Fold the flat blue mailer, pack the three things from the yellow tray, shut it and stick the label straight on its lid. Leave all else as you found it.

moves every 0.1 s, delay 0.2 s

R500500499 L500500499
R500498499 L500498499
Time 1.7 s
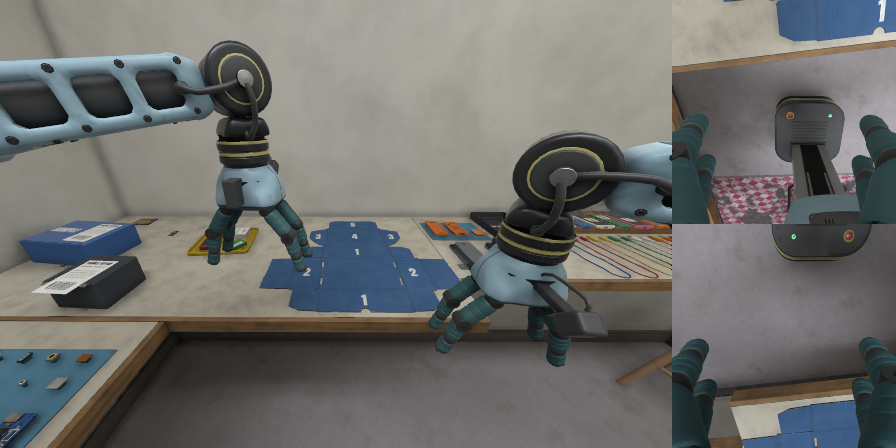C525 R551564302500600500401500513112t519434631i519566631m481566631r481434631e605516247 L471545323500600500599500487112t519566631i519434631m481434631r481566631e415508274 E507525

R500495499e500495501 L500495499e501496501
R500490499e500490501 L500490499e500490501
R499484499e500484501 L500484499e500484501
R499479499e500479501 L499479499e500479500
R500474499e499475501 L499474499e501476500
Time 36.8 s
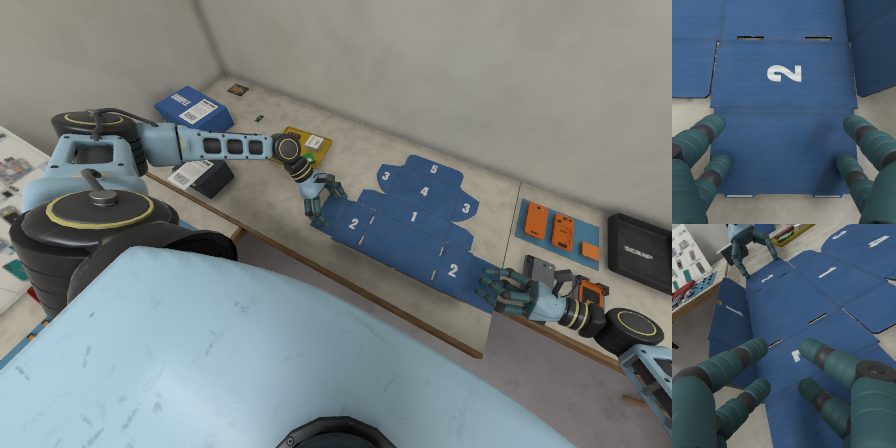C563 R590634281423539551564547561023t519480631i519519631m481520631r481481631e610579189 L496642337550582473452500412090t519553631i519447631m481447631r481553631e408565319 E529563

R510499534470517507500e507500527
R510499536470517507500
R510500538469517507500 Lm500494500
R510500539469516508500
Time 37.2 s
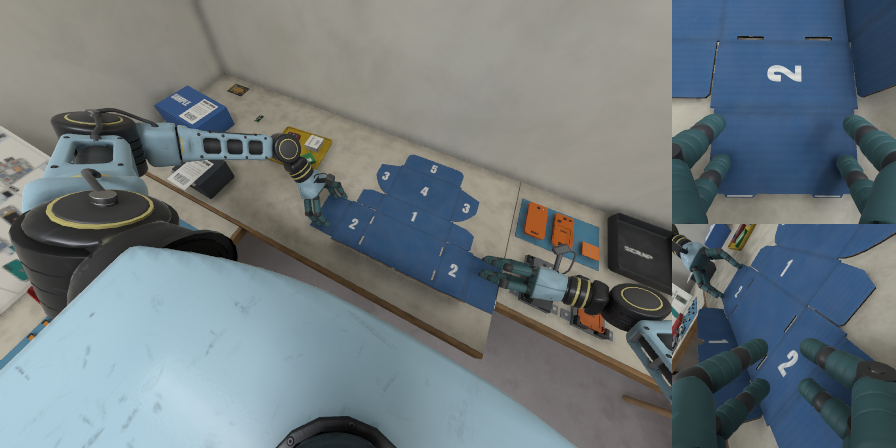C563 R593634289427549549567567532024t519480631i519520631m481520631r481480631e613578196 L496642337550582473452500412090t519553631i519447631m481447631r481553631e408565319 E529563

R509503537471515507500 Lr500504500
R507507534474513506500
R503512526481510504500
R499516516489506502500
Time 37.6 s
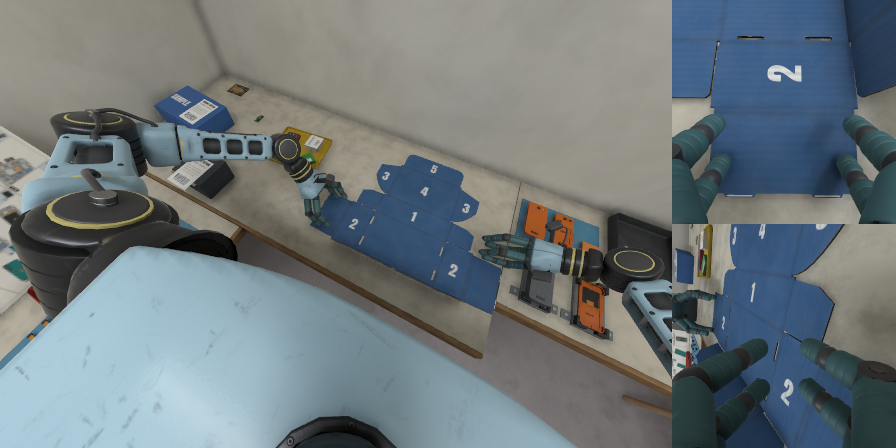C563 R598634303431559542561579488024t519480631i519520631m481520631r481480631e614580210 L496642336550582473452500412090t519553631i519447631m481447631r481553631e408565319 E529563

R497515508495503500500
hold
hold
hold
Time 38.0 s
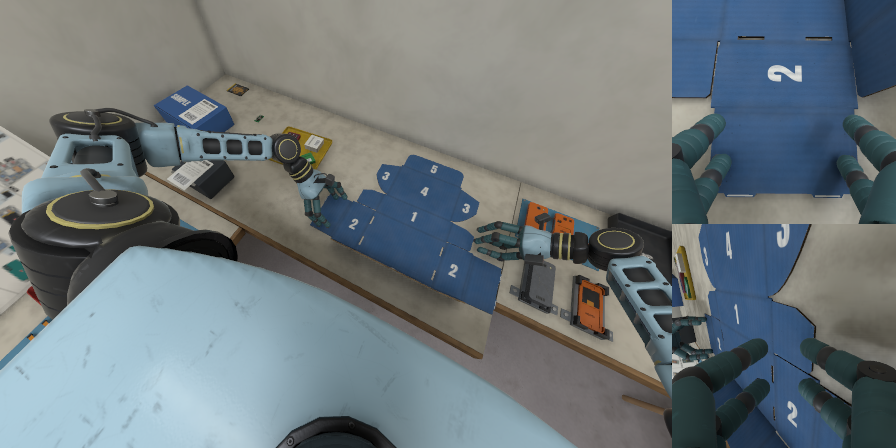C563 R598639309432563537556577470024t519480631i519520631m481520631r481480631e612582220 L496642336550582473452500412090t519553631i519447631m481447631r481553631e408565319 E529563

hold
R500504501
R499507502
R498508503 Lm500494499
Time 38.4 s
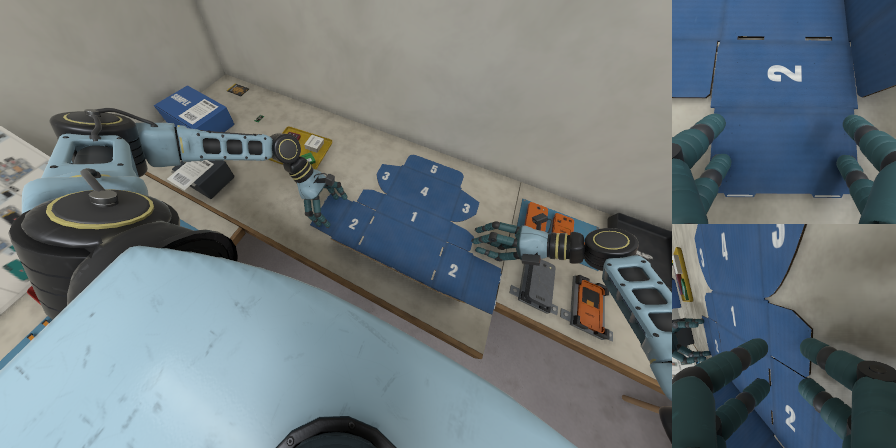C563 R598640309433564537556577469024t519480631i519520631m481520631r481480631e611583220 L496642336550582473452500412090t519553631i519447631m481447631r481553631e408565319 E529563

R497507504500499499500
R496504504
R496502504
R495501504
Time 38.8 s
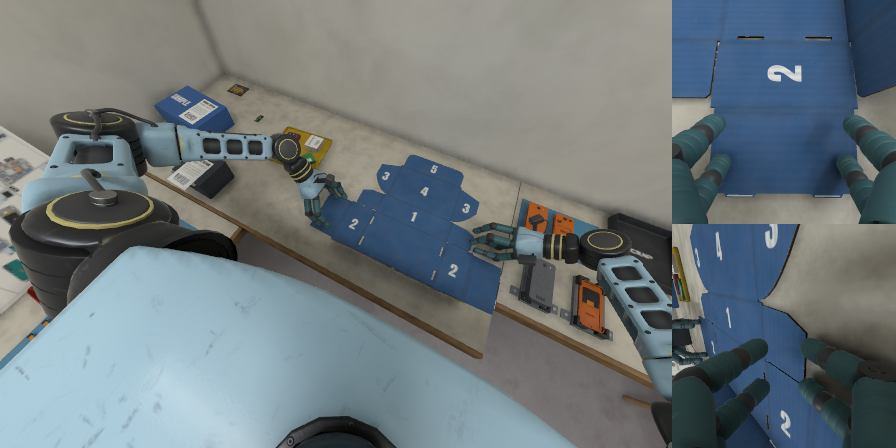C563 R598642310433564537556577470024t519480631i519520631m481520631r481480631e611584221 L496642336550582473452500412090t519553631i519447631m481447631r481553631e408565319 E529563

R495500503
R496500503
hold
R498499502
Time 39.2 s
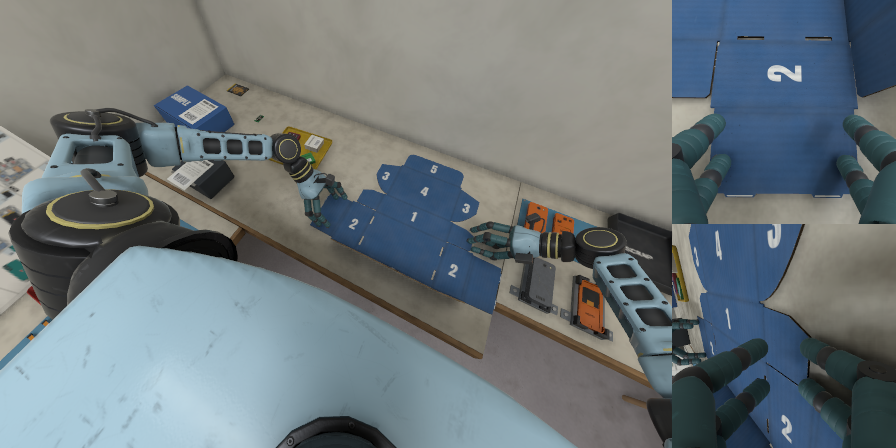C563 R597642311433564537557576470024t519480631i519520631m481520631r481480631e610584222 L496642336550582473452500412090t519553631i519447631m481447631r481553631e408565319 E529563

R498497501
R497494502i500499500
R497492502 Lm500493499r500503499
R496489502
R495486503i500497499m500498500
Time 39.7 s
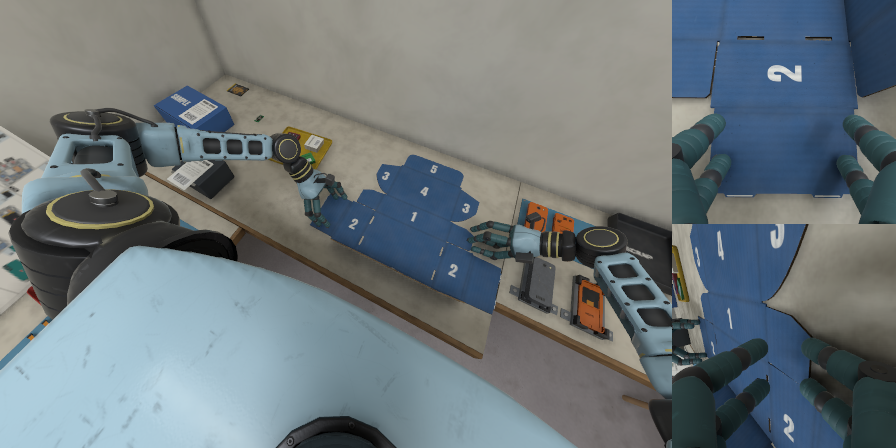C563 R596642311433565536557576470025t519480631i519521631m481521631r481480631e610584222 L496642336550582473452500412090t519553631i519447631m481447631r481553631e407565319 E529563

R493483504
R490481506m500497500
R487480507 Lm500494499
R483481509i500497500 Lr500504501
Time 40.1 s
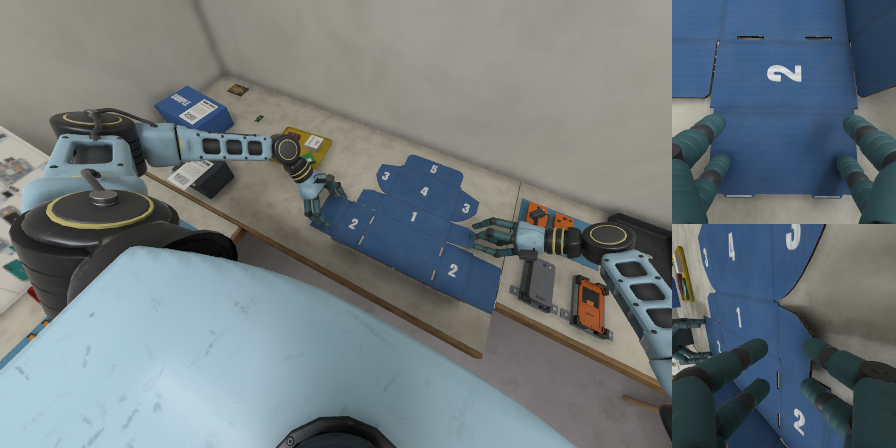C563 R596638311433565537557576470025t519480631i519522631m481522631r481480631e612582221 L496642336550582473452501412090t519553631i519447631m481447631r481553630e407565319 E529563

R482484510i500499500
R483488510m500497500
R492494505i500501500
R502500499i500502501
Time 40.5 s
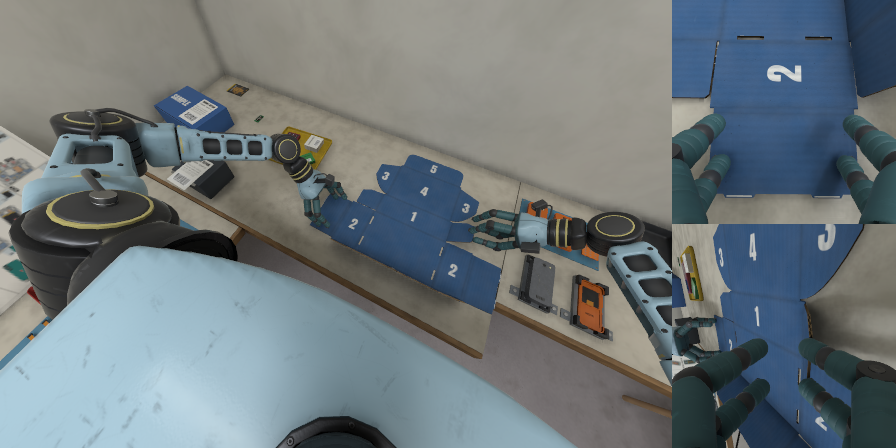C563 R592631313433565536557576470023t519480631i519519631m481520631r481480631e612580221 L496642336550582473452500412090t519553631i519447631m481447631r481553631e407565319 E529563

R512506494m500501501 Lm500494500
R518510491m500502500
R518516491
R515520493
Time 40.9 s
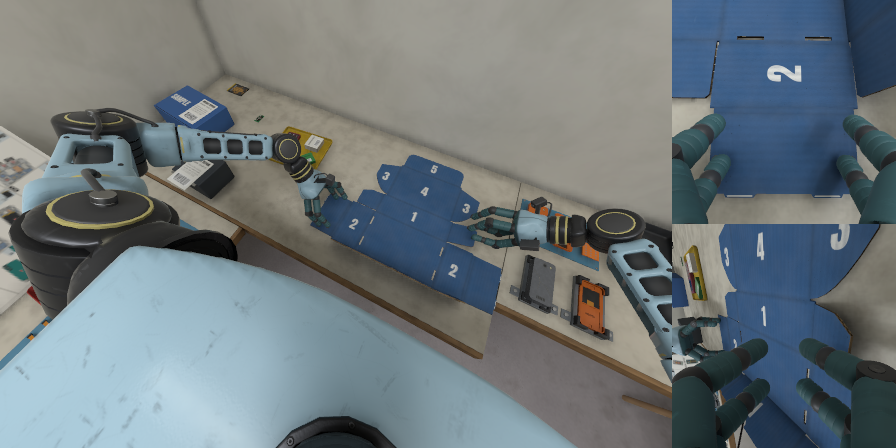C563 R592629313433565536557576470023t519480631i519520631m481518631r481480631e613580220 L496642336550582473452500412090t519553631i519447631m481447631r481553631e408565319 E529563

R511521495
R508518496
R505512498
Lr500503500
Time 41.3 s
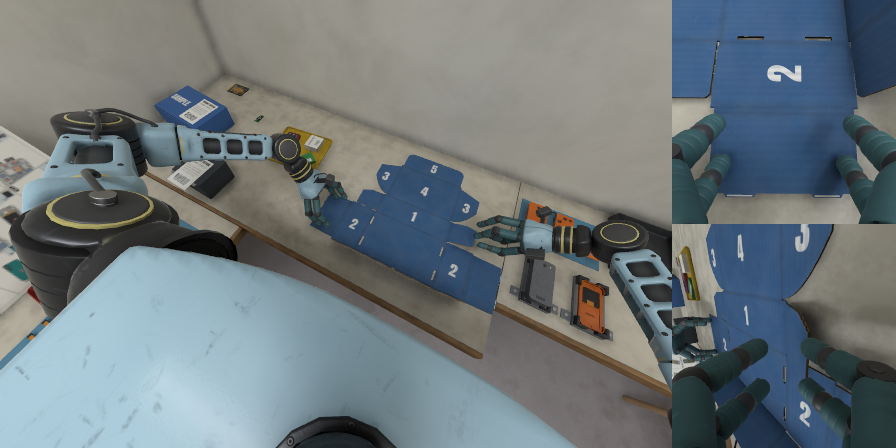C563 R597634311433564537557577470024t519480631i519520631m481520631r481480631e612582220 L496642336550582473452500412090t519553631i519447631m481447631r481553631e408565319 E529563

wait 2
R499500501 Lm500494499
hold
R498502502
R495504505
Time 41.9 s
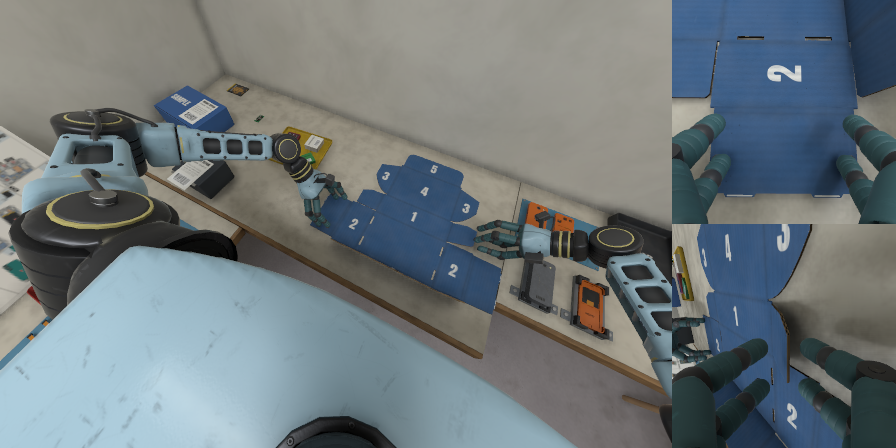C563 R599638310433564537557577470024t519480631i519520631m481520631r481480631e611583220 L496642336550582473452500412090t519553631i519447631m481447631r481553631e408565319 E529563

R492507508t500501500i500496499m500497499r500503499
R490508509t500504499i500490497m500492498r500508498
R489508509t500501500i500497499m500498500r500502500e498501507
R488506509t500503499i500494498m500494499r500505499
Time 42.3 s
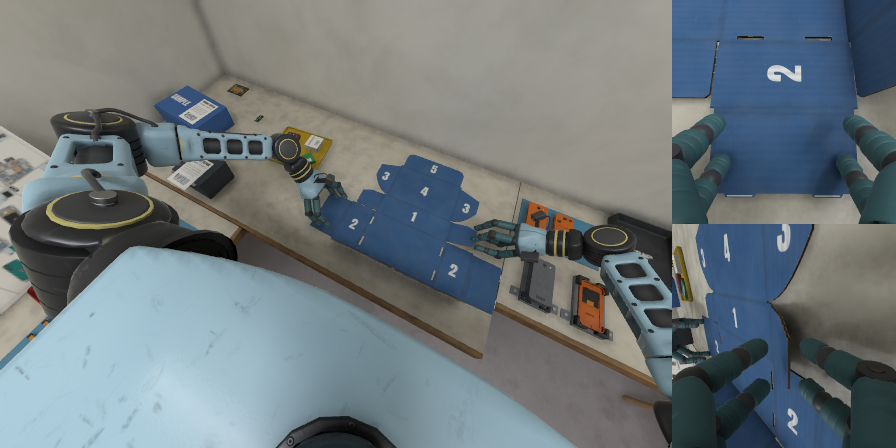C563 R598639311433564536557577470023t519480631i519520631m481519631r481480631e611583221 L496642336550582473452500412090t519553631i519447631m481447631r481553631e408565319 E529563

R488504509t500499501i500501501m500501501r500499501
R489503509499501499500t500502500i500496499m500496499r500504499
R490501509499501498500t500505498i500492497m500492497r500508497
R491501509498500497500t500507497i500489496m500490496r500510496
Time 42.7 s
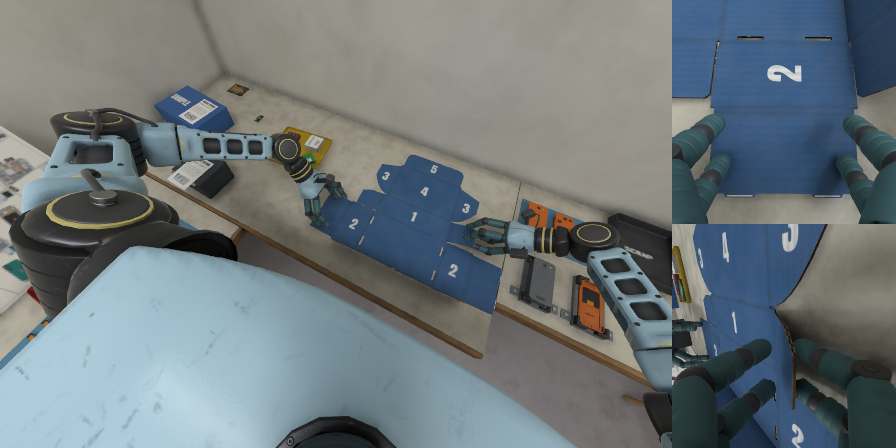C563 R594641313433564536557577470014t519483630i519514630m481514630r481485630e610584224 L496642336550582473452500412090t519553631i519447631m481447631r481553631e408565319 E529563

R492500508t500506498m500491497r500508497
Ri500494498r500506498
Rt500502500r500505499
Lm500494499
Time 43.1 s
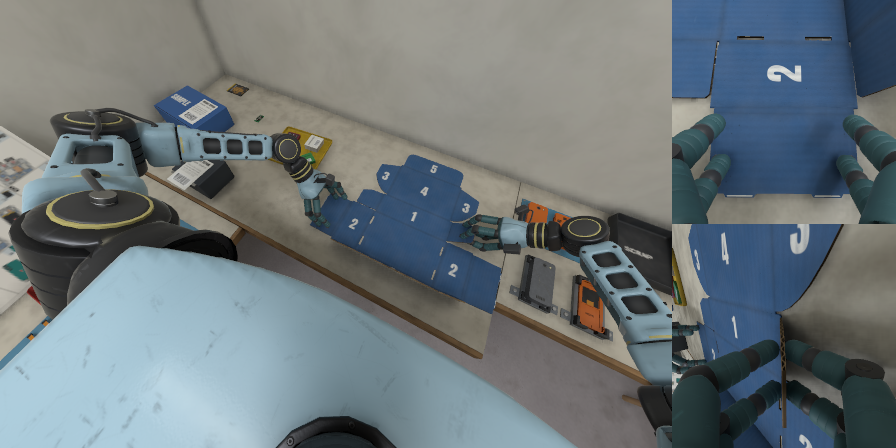C563 R591642316434567535559575468001t519490628i519507627m481507627r481491628e609584226 L496642337550582473452500412090t519553631i519447631m481447631r481553631e408565319 E529563

hold
Lr500503499
Rr500506498
hold
hold
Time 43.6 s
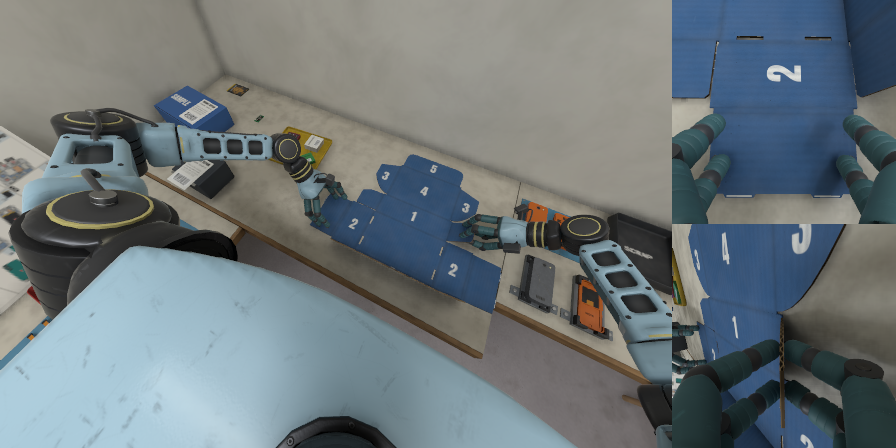C563 R591642316435567535559574468000t519490628i519506627m481507628r481491628e609584226 L496642337550582473452500412090t519553631i519447631m481447631r481553631e408565319 E529563

R497499501505499497500 Lr500504500
R496497499511498495500
R495495495519496492500 Lm500495500r500504501
R494494492525494491500r500506498
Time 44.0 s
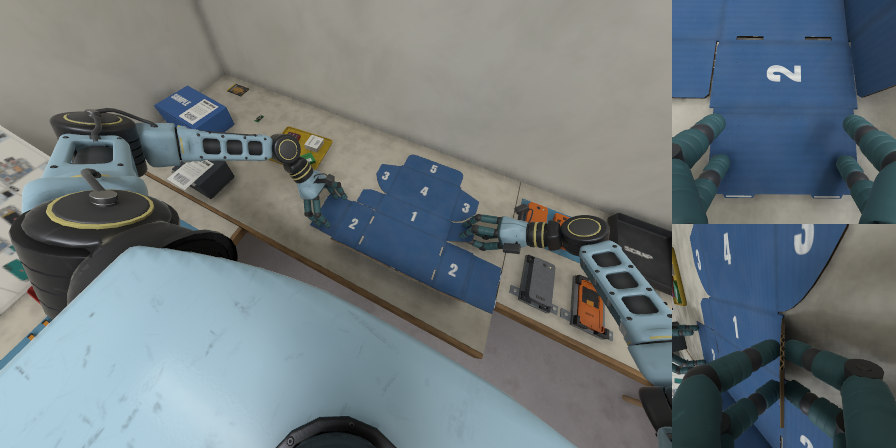C563 R591641316435567537560574470000t519490628i519507628m481506628r481491628e610584226 L496642336550582473453500412090t519553631i519447631m481446631r481553630e407565319 E529563

R494494490528492490500
R495495490529491491500
R496497490530490492500
R496498490530488493500i500491497
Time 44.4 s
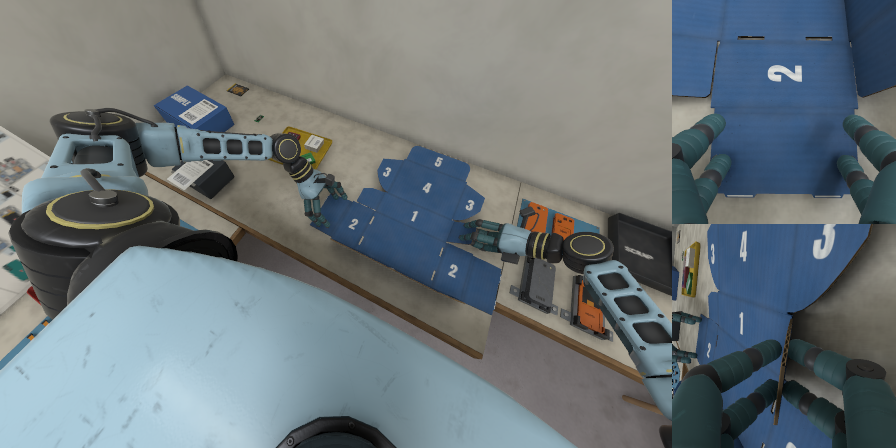C563 R590639314439561551569572495003t519491628i519510629m481506627r481490629e611584215 L496642336550582473452500412090t519553631i519447631m481447631r481554631e407565319 E529563

R497500490530487493500
R497501491529486493500r500509496 Lr500502500
R497502492528485493500
R497502493528483493500
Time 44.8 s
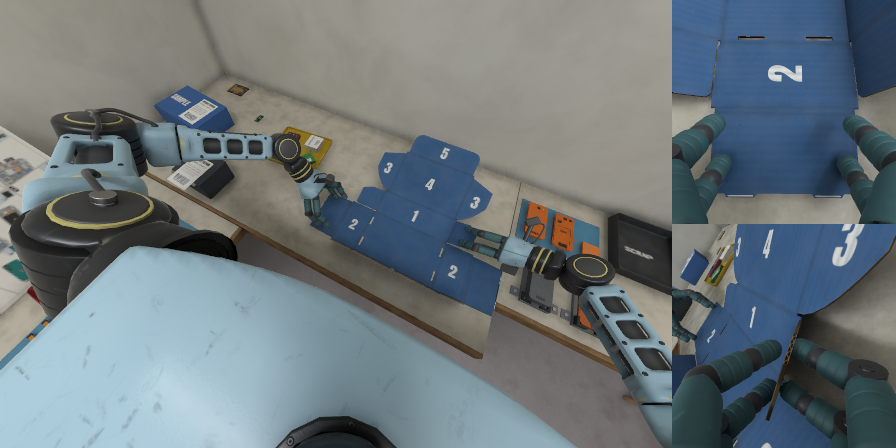C563 R589638311437549560573564524006t519491628i519512630m481504627r481487630e608588207 L496642336550582473452500412090t519553631i519447631m481447631r481554631e408565319 E529563

R498502494527482493500
R498503496527482492500
R498502497526481491500 Lr500502501
R497502498526480490500r500514494 Lm500494499
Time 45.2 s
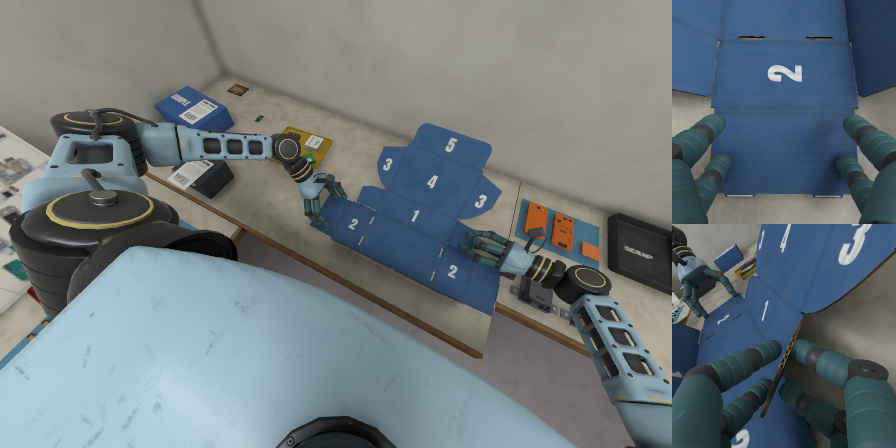C563 R589638308428532562569543558004t519491628i519511629m481503627r481484631e604593207 L496642336550582473452500412090t519553631i519447631m481447631r481553631e408565319 E529563

R496502498525480489500
R497501499524480488500e498499528
R497501500523480487500
R497500500523480486500i500493498
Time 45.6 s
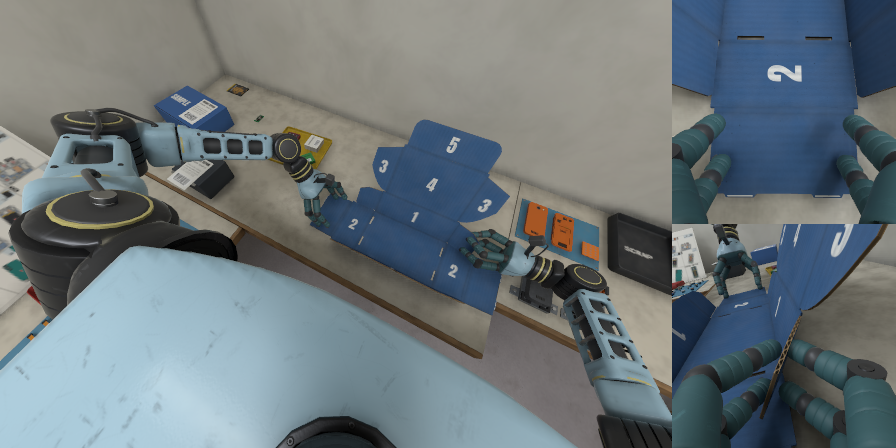C563 R589638307420523555559520578002t519491628i519509628m481503626r481483632e601597214 L496642336550582473452500412090t519553631i519447631m481447631r481553631e408565319 E529563

R496500500523480485500 Lr500502500
R495500500522480484500
R495499500522481483500 Lm500493500
R495499500522481483500
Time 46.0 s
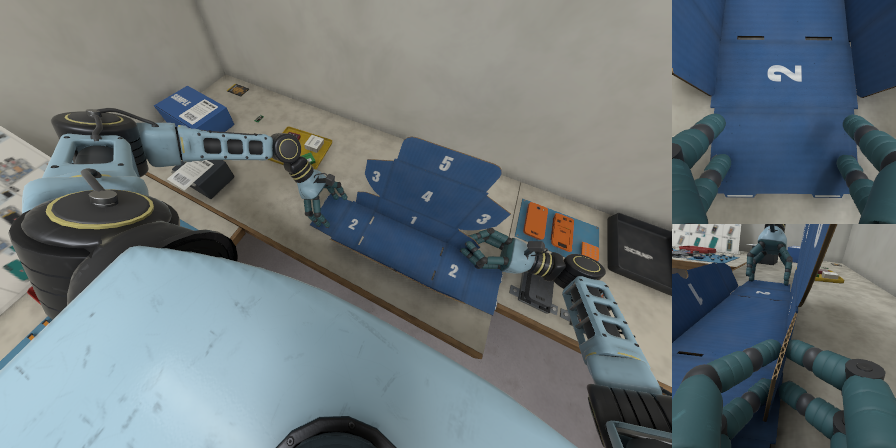C563 R588638306412523541538485591001t519491628i519508628m481503626r481485631e601595223 L496642336550582473452500412090t519553631i519447631m481447631r481553631e408565319 E529563

R495499500521482482500
R494499499521482482500
R493499498521483481500r500510496
R493500496522485481500 Lm500493499
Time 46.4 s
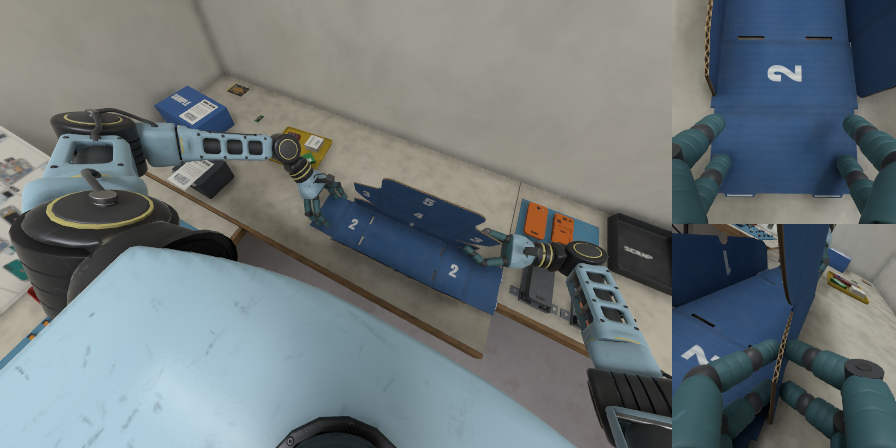C563 R587638305409530529516461591000t519491628i519507628m481503626r481487630e601594228 L496642336550582473452500412090t519553631i519447631m481447632r481553631e408565319 E529563

R492502494524488482500r500509497e508499478
R492503493525491484500 Lr500501500
R492504493524494488500 Lm500493498
R493504494519496491500r500508497
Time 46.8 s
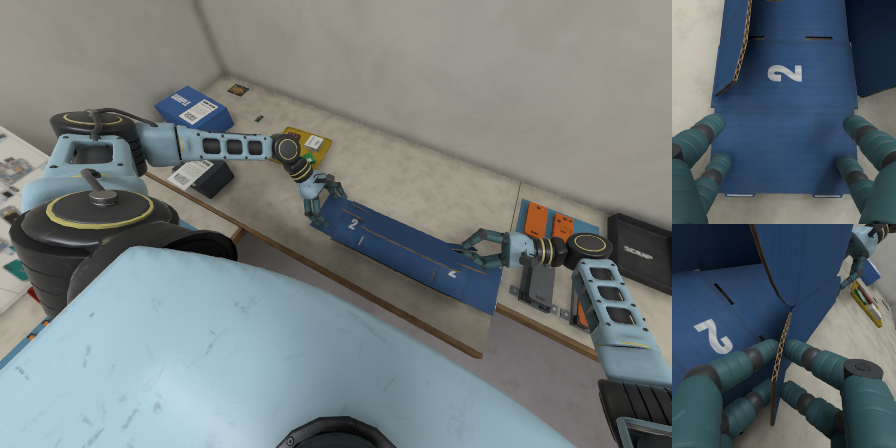C563 R585638303414545524488436576000t519490628i519507628m481504627r481488630e603593225 L496642336550582473452501412090t519553631i519447631m481447632r481553631e407565319 E529563

R496502498508498497500r500509496
R498499502496500502500
R500497507484503508500 Lr500501501
R502496510476505511500r500511496
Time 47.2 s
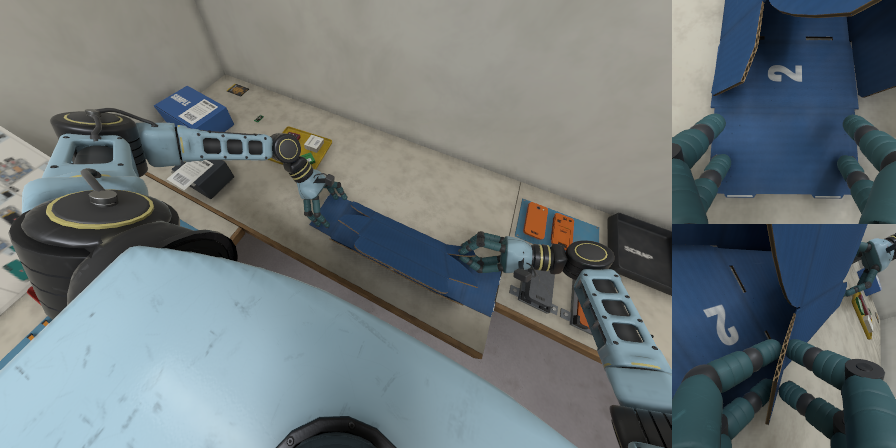C563 R584639302417548529479425562001t519491628i519508629m481503627r481486630e604593217 L496642336550582473451500413090t519553631i519447631m481447631r481554631e407565319 E529563

R504497510473509516500
R504499509474513519500r500508497 Lr500501501
R504501506476516521500m500498499
R504501504477518520500i500496498
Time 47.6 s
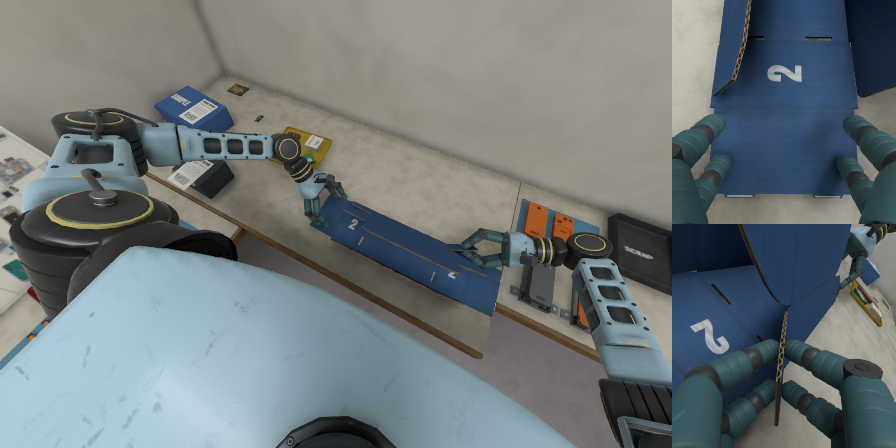C563 R586638304412541523494443582000t519490628i519507628m481505627r481489629e603592225 L496642336550582472451500413090t519553631i519447631m481447631r481553631e408565319 E529563

R503502504477520519500m500497499
R502502503476521518500
R502502503476521517500i500497499
R501501503476520515500r500506497e502505477 Lm500493500
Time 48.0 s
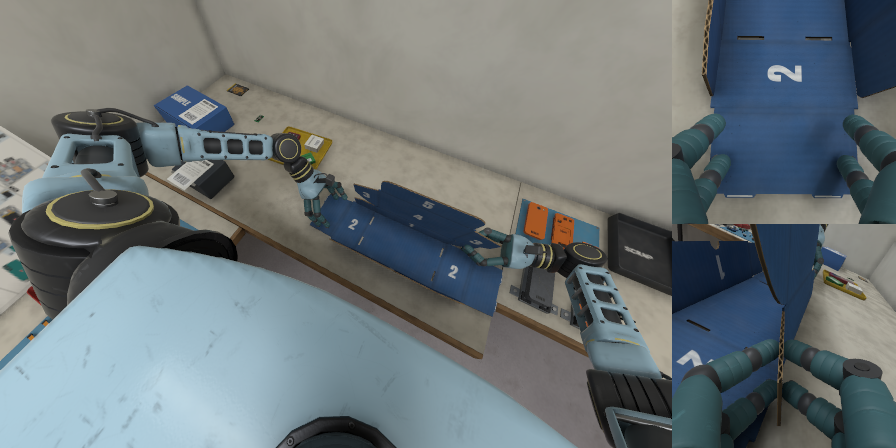C563 R587638306410528533524469592000t519490628i519506628m481505627r481489629e601594228 L496642336550582472451500413090t519553631i519447631m481447631r481553631e408565319 E529563

R500501502479517512500
R500500502484514509500m500496498
R499500502491508506500r500506498 Lr500501501
R499500502496504503500
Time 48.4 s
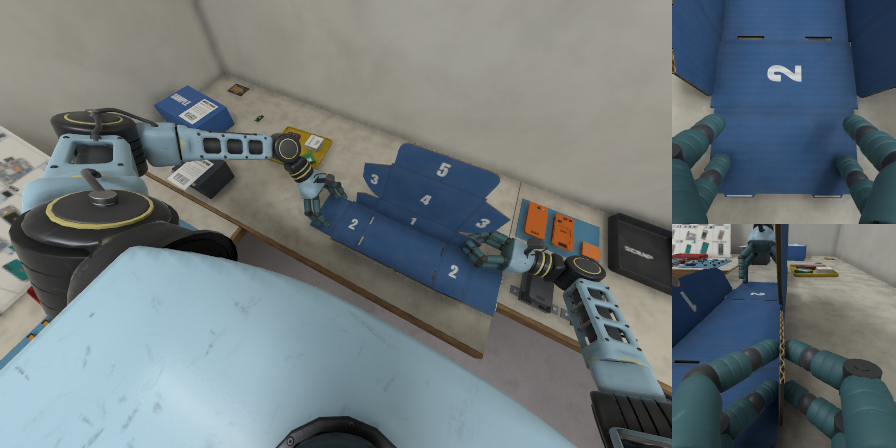C563 R588638307414523546547500588000t519490628i519506628m481505627r481489629e601596221 L496642336550582473451500413090t519553631i519447631m481447631r481553631e408565319 E529563

Lr500501501
hold
hold
Rt500497502i500501501m500501501r500502500
Rt500476506i500520505m500520506r500479505
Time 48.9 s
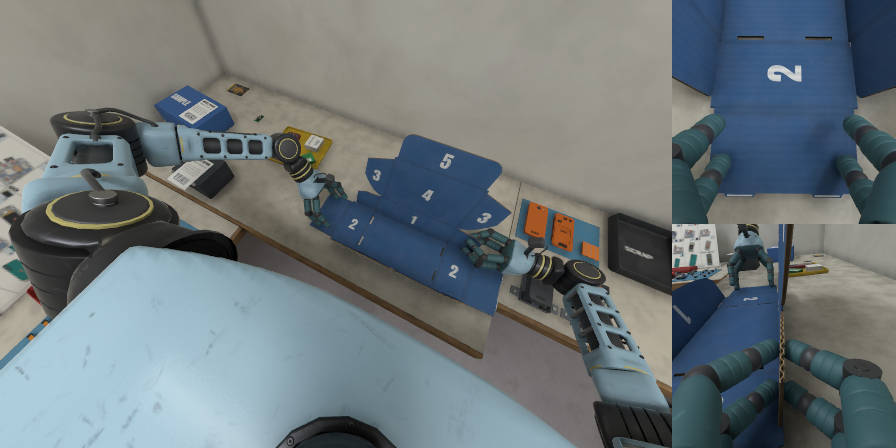C563 R588638307416522549552507585000t519490628i519506628m481505627r481489629e601596218 L496642336550582473451500413090t519553631i519447631m481447632r481553631e408565319 E529563

Rt500446502i500557503m500554506r500446501 Lm500493498
Rt500432490i500575491m500573494r500425487
Rt500443480i500566481m500564485r500442484
Rt500470484i500541480m500540483r500466483
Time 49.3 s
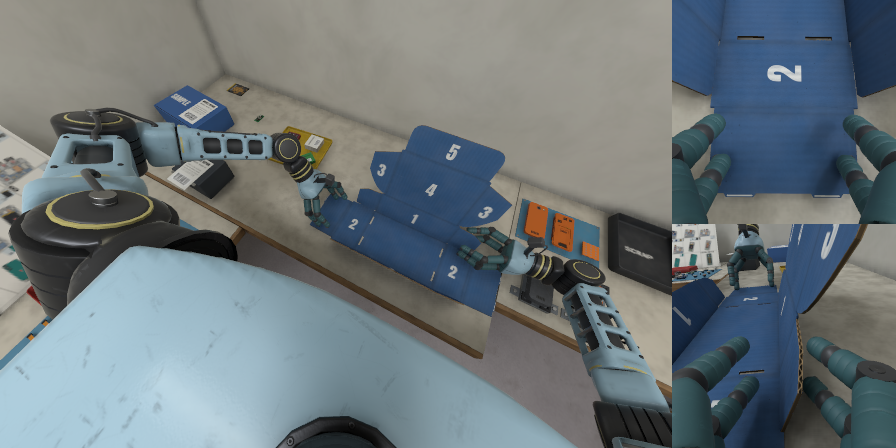C563 R588638307416522549552507585070t519453635i519538635m481535635r481458635e601596218 L496642336550582472451500413090t519553631i519447631m481447631r481553631e408565319 E529563

Rt500484488i500521485m500525483r500481486 Lm500494499
Ri500509492r500489491
Lr500501500
R499500497500498498500m500503497
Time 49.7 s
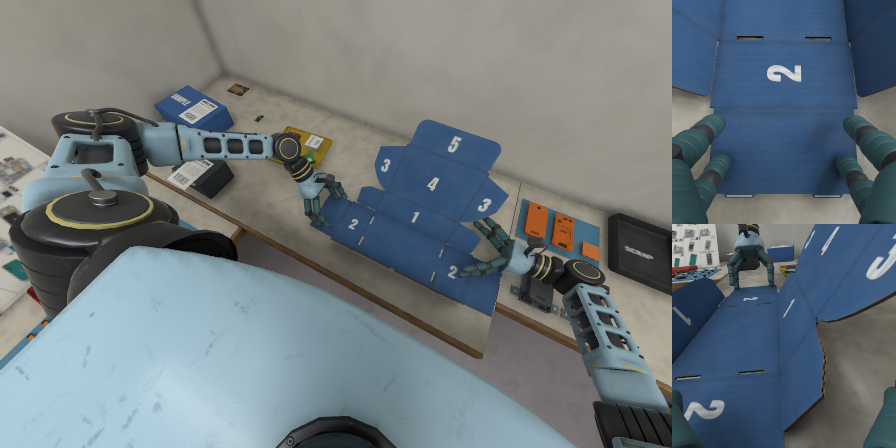C563 R588638307416522549552507585112t519407615i519592615m481589617r481410616e601596218 L496642336550582472451500413090t519553631i519447631m481447631r481553631e408565319 E529563

R498498491500493496500
R496496482500487492500
R494494473501481490500
R491494468501482490500
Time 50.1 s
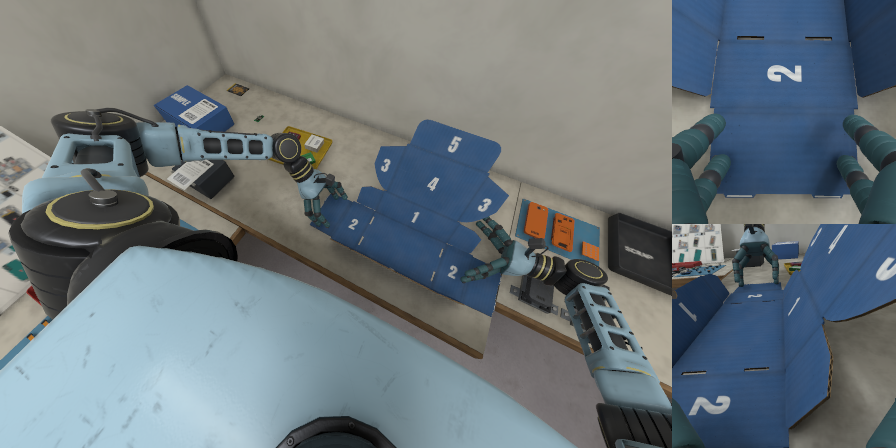C563 R588638305415525546548505587112t519405612i519593614m481592614r481406613e602596217 L496642336550582472451500413090t519553631i519447631m481447631r481553631e408565319 E529563

R488496467501486493500 Lm500494500
R486498468500492496500 Lr500500501
R484499470
R484499478499503499500t500502502i500501500m500501500r500501501
